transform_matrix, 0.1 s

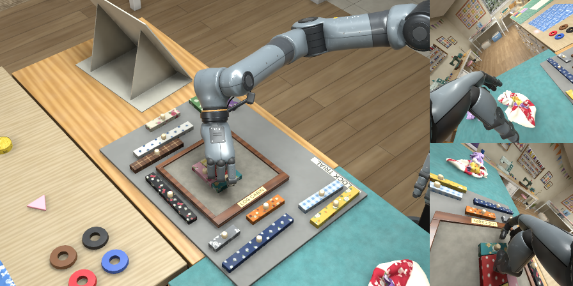R 554 -463 45, 6 5 -100, 76 65 8, 12, tips 17 26 107, 26 66 109, 6 44 72, -13 41 64. L 505 -30 287, 0 0 -100, -100 0 0, 96, tips 17 13 122, 29 -106 123, 6 -107 125, -18 -107 121. Camera 1352 81 1114, -58 -41 -70, -58 81 0
right matrix: -0.648 0.759 0.062 0.554 0.762 0.645 0.055 -0.463 0.002 0.083 -0.997 0.045; gripper: 0.012; thumb: 0.017 0.026 0.107; index: 0.026 0.066 0.109; middle: 0.006 0.044 0.072; ring: -0.013 0.041 0.064
left matrix: 0.000 -1.000 0.000 0.505 -1.000 0.000 0.000 -0.030 0.000 0.000 -1.000 0.287; gripper: 0.096; thumb: 0.017 0.013 0.122; index: 0.029 -0.106 0.123; middle: 0.006 -0.107 0.125; ring: -0.018 -0.107 0.121

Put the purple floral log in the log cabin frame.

right matrix: -0.624 0.779 0.063 0.544 0.781 0.622 0.053 -0.470 0.002 0.082 -0.997 0.059; thumb: 0.017 0.026 0.108; index: 0.026 0.065 0.109; middle: 0.006 0.044 0.074; ring: -0.013 0.041 0.066
left matrix: 0.000 -1.000 0.001 0.505 -1.000 0.000 0.000 -0.029 0.000 -0.001 -1.000 0.287
